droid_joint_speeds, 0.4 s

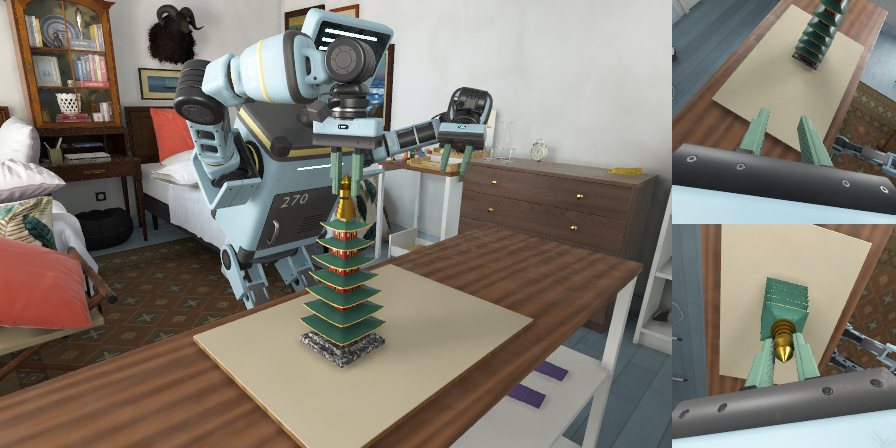R joints 162 32 -121 69 -56 97 93, 579 -277 323, -1 0 -100, -89 -46 1, 24. L joints 144 49 -91 103 -60 62 -15, 532 122 314, 23 -63 -74, -94 -35 0, 37. Torso joints 362. Base. Camera 1113 -774 477, -72 64 -29, 66 75 2

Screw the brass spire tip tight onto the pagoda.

[0.10, -0.06, -0.22, 0.00, 0.15, -0.09, 1.98, 1.00, 0.00, 0.00, 0.00, 0.00, 0.00, 0.00, 0.00, 0.66, 0.002, 0.000, 0.000, 0.000]
